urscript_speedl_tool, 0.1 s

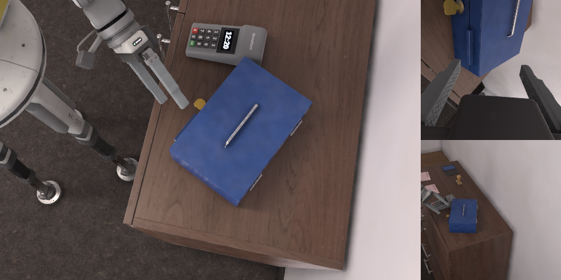R -76 759 292, 52 63 -57, 51 -77 -39, 80. Camera 902, 0 96 27, 100 0 0

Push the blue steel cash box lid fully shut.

speedl(in_tool([-0.007, 0.023, -0.038, 0.00, 0.00, 0.00]), a=5)
rq_move(0)
